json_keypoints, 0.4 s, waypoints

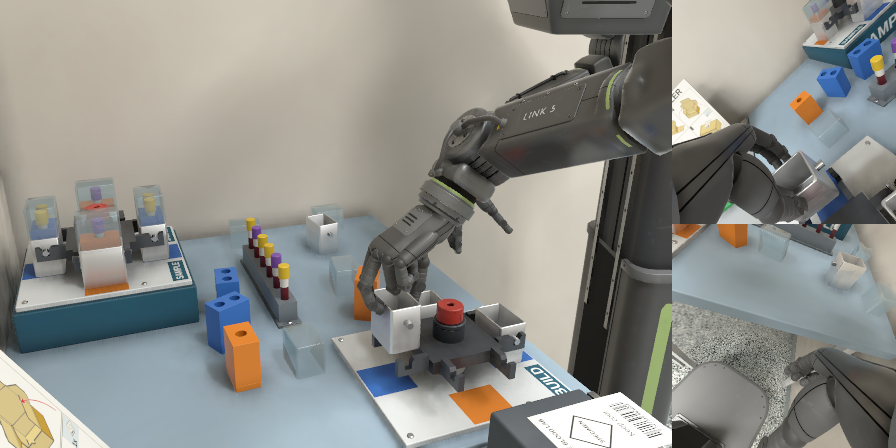R 118 -128 838, -39 22 -90, 92 1 -39, 81, tips 13 -10 103, 18 89 104, 3 90 105, -11 90 102, -24 88 86. L 319 299 938, 0 0 -100, -93 -37 0, 34, tips 13 -15 105, 20 -62 105, 6 -62 105, -9 -36 47, -19 -35 43. Base. Camera 383 956 1287, 1 -93 -36, -100 -1 0
{"right": {"points": [164.8, -154.2, 945.4, 72.2, -128.4, 857.7, 164.7, -127.5, 818.1], "thumb": [12.6, -10.4, 103.3], "index": [17.7, 89.0, 104.3], "middle": [3.3, 89.6, 105.3], "ring": [-10.5, 89.9, 102.2], "little": [-23.6, 87.9, 85.7]}, "left": {"points": [319.4, 299.1, 1057.7, 293.8, 289.0, 937.8, 344.3, 309.1, 937.6], "thumb": [13.2, -14.9, 104.6], "index": [20.4, -61.8, 105.4], "middle": [5.8, -62.0, 105.5], "ring": [-8.8, -35.5, 47.3], "little": [-18.5, -35.0, 42.5]}, "base": [0.0, 0.0, 0.000]}

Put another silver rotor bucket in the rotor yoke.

{"right": {"points": [164.8, -154.4, 945.3, 72.2, -128.4, 857.7, 164.7, -127.6, 818.0], "thumb": [12.5, -10.3, 103.3]}, "left": {"points": [319.8, 299.1, 1046.3, 301.0, 291.4, 926.4, 338.1, 305.8, 926.2], "thumb": [15.9, -41.5, 97.1], "index": [18.2, -48.2, 102.2], "middle": [5.2, -48.7, 101.3], "ring": [-9.0, -35.7, 47.2], "little": [-18.3, -35.0, 42.4]}}
